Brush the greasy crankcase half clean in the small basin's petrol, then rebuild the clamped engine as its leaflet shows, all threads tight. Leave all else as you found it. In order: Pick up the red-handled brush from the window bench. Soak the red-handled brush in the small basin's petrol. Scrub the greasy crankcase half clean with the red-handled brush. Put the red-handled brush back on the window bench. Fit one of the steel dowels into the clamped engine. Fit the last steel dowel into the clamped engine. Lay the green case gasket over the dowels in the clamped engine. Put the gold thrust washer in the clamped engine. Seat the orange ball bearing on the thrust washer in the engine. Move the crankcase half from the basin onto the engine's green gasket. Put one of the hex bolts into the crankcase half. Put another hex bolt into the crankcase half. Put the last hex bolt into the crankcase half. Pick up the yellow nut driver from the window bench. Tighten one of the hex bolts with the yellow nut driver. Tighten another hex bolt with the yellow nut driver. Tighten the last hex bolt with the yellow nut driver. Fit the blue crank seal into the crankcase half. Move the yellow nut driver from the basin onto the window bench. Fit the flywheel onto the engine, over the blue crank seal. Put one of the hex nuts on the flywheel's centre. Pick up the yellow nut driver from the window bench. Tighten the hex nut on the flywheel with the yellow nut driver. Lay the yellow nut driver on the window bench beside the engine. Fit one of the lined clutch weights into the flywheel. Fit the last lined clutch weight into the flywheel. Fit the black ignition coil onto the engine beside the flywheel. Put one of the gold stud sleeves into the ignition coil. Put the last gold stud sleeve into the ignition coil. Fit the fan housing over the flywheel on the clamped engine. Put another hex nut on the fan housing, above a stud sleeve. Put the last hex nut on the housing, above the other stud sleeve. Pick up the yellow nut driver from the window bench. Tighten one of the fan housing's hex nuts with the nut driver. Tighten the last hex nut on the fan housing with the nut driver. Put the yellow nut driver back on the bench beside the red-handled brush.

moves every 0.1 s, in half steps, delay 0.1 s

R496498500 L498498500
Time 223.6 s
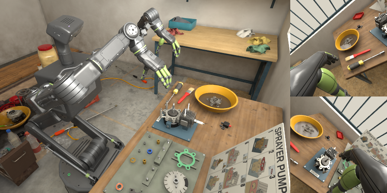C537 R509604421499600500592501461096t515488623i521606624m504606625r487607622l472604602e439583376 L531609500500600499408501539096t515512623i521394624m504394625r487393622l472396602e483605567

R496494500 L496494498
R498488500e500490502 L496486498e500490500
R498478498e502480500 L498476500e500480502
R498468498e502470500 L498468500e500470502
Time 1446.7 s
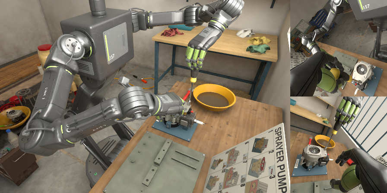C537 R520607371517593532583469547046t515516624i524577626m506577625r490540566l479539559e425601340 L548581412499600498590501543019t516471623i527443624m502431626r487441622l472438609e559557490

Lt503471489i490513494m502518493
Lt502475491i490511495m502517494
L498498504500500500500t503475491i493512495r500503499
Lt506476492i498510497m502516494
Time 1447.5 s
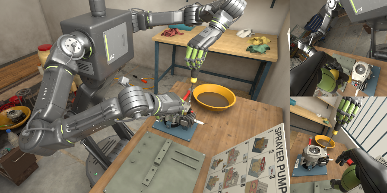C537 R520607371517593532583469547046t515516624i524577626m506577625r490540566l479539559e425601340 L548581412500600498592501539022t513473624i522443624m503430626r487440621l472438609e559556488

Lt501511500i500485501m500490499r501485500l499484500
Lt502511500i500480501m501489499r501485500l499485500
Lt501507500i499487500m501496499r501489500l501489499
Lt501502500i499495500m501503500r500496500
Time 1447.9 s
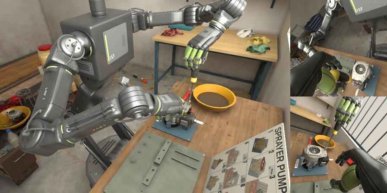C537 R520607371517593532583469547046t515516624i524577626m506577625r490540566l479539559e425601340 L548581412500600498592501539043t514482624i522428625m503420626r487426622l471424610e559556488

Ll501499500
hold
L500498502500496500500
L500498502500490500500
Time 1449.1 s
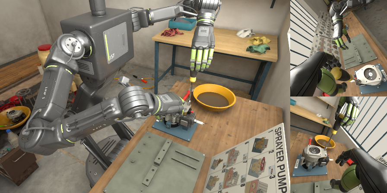C537 R520607372517593532583469547046t515516624i524577626m506577625r490540566l479539559e425600340 L548581411502600500519499598046t515484624i521423625m504423626r487422622l473420609e560548508

L498498500500408502500
L498498500500406500500
L500498500500402500500
L500498502500398500500e467444432
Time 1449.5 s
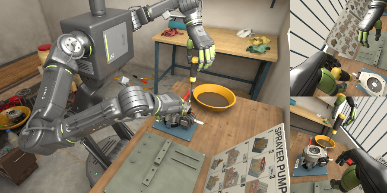C537 R520607372517593532583469547046t515516624i524577626m506577625r490540566l479539559e425600340 L547581411500600501450500587046t515484624i521423625m504423626r487422622l473420609e556535507

L500498502502396498500
L500496502502396498500
L500496502502396498500e453464409
L500498502502396500500e449470410
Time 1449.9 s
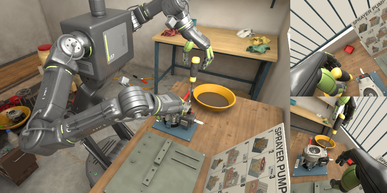C537 R520607371517593532583469547046t515516624i524577626m506577625r490540566l479539559e425601340 L548581410500600500404500527046t515484624i521423625m504423626r487422622l473420609e548525491

L500498504500394500500
L500498504502394500500e458502419
L500498504502398500500e472524425
L498498502500414498500
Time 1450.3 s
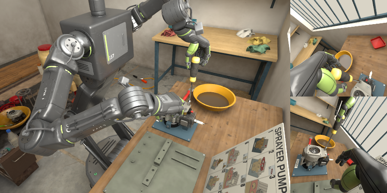C537 R520607371517593531583469547046t515516624i524577626m506577625r490540566l479539559e425600340 L548581410500600500409500458046t515484624i521423625m504423626r487422622l473420609e538521472

L498500504500432500500e478514458
L499498506500460500500
hold
hold
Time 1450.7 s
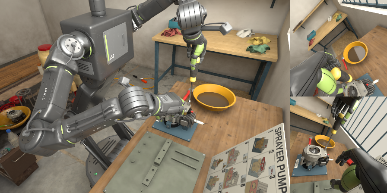C537 R520607371517593532583469547046t515516624i524577626m506577625r490540566l479539559e425600340 L548581410500600500450500413046t515484624i521423625m504423626r487422622l473420609e534525464

hold
Lt500496500i500504500m500505500r500505500l500504500
Li500505500
L498498502t500496500i500505500m500506499r500505500l500504500
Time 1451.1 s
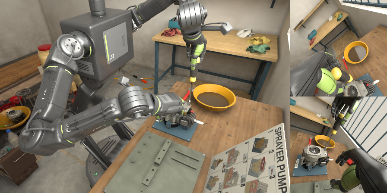C537 R520607371517593532583469547046t515516624i524577626m506577625r490540566l479539559e425600340 L548581411500600500450500413042t515482624i521425625m504425626r487425622l473423609e534525464

Lt500496500i500505500m500506500r500505500l500504500
Li500505500m500505500r500505500l500504500
L500498504t500497500i500505500m500505500r500505500l500504500
Lt500497500i500505500m500505500r500505500l500504500
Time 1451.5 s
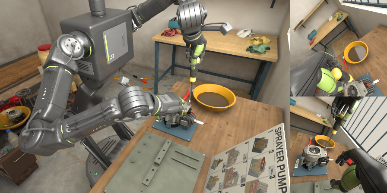C537 R520607371517593532583469547046t515516624i524577626m506577625r490540566l479539559e425600340 L548581410500600501450500413031t515478624i521432625m504432625r487431622l473428609e534525463

Lt500496500i500505500m500505500r500505500l500505500
Lt500501500i500505500m500499500r500505500l500505500
Lt501486497i499506498m500503498r500504500l500507500
Lt503469490i499513495m501508496r500503500
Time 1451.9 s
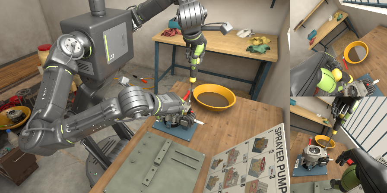C537 R520607371517593532583469547046t515516624i524577626m506577625r490540566l479539559e425600340 L548581410500600500450500413028t515479624i522436626m504435626r487438622l473434609e534525463

Lt504465487i499516494m501510496
L500498504500502500500t502472491i499515495m501509497
L498498504500524500500i499517494m500511496r500501500l500501500e509502509
L498498504500552500500t502472490e522502524
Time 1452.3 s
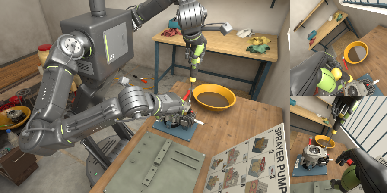C537 R520607371517593532583469547046t515516624i524577626m506577625r490540566l479539559e425600340 L548581410500600501448501415025t516474624i521435625m504434625r487440622l473438609e534525464

L498498504500578500500r500501500e516478544
L497500506498598500500t502470489i499518494m501512496e512464562
L497500506500606500500t503466487i499520493m501513496
L495500506500608500500t504463484i498522491m501514495
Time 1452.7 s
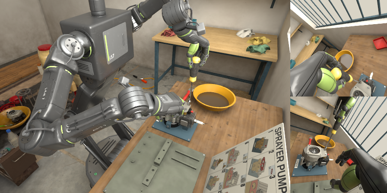C537 R520607371517593532583469547046t515516624i524577626m506577625r490540566l479539559e425600340 L548581411501600500407501463024t516474624i522435625m504434625r487441622l472439609e538521473

L498500504500608502500t504461483i498524491m501515494
L498500504500606502500
L497500506498606502500
L497502506498606502500
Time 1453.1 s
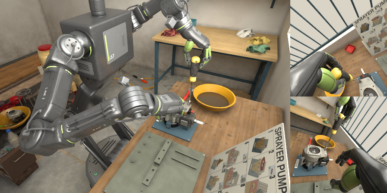C537 R520607371517593532583469547046t515516624i524577626m506577625r490540566l479539559e425601340 L547581411501600501410501543024t516473624i521435626m504434626r487441622l472439609e547523492

L497502506500602500500e535554574
L497500506500598500500
L500500504500592502500
L502500502500590504500
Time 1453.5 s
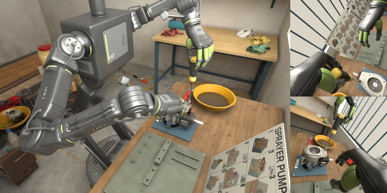C537 R520607372517593532583469547046t515516624i524577626m506577625r490540566l479539559e425600340 L547581411503600500466501594024t516473624i521435626m504434626r487441622l472439609e555534509

L502500502500590502500e525582493
L504500504500594502500
L502500504500598502500
L502500502500602500500
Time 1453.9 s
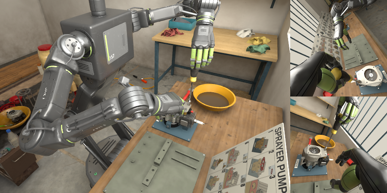C537 R520607371517593532583469547046t515516624i524577626m506577625r490540566l479539559e425601340 L548581412501600499534501594024t516473624i521435626m504434626r487441622l472439609e560550508

L502500500500604500500
L500498500500590500500
L500498502500570500500t502462483
L500498504500538498500
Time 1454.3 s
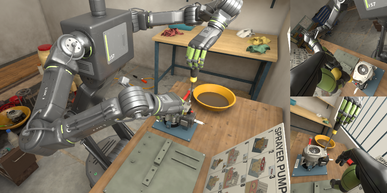C537 R520607371517593532583469547046t515516624i524577626m506577625r490540566l479539559e425601340 L548581411500600498587501549024t516473624i521435626m504434626r487441622l472439609e560557492

L498498504500512498500
Le498492496
L500498504
hold
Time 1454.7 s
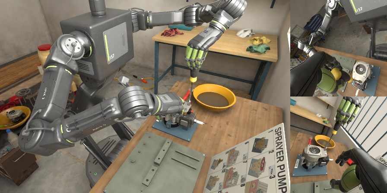C537 R520607372517593531583469547046t515516624i524577626m506577625r490540566l479539559e425600340 L548581411500600498592501539024t515473624i521435626m504434626r487441622l472439609e558557487

hold
hold
Lt501480494i499512496m500508497
Lt501500500i500501500m500501500
Lt500502500i500498500m500498500r500498500l500498500
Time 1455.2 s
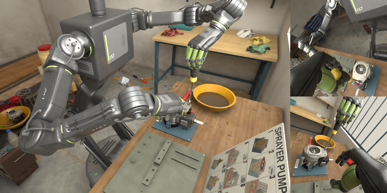C537 R520607371517593532583469547046t515516624i524577626m506577625r490540566l479539559e425600340 L548581411500600498592501539024t515474624i521435626m504434626r487441622l472439609e558556487

Lt500503500i500496500m500496500r500495500l500495500
Lt500508499i500490499m500490499r500489500l499486500
Lt500510500i500489500m500489500r500484500l500487500
Lt500506500i500493500m500493500r500489500l500488500
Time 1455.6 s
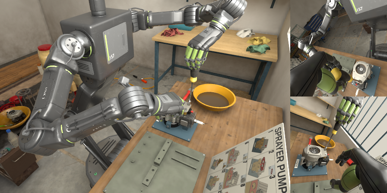C537 R520607371517593532583469547046t515516624i524577626m506577625r490540566l479539559e425600340 L548581411500600498592501539035t515479624i522429625m504429626r487435622l472432610e558556487

Lm500498500r500493500
hold
Lt500499501
L500498504500498500500
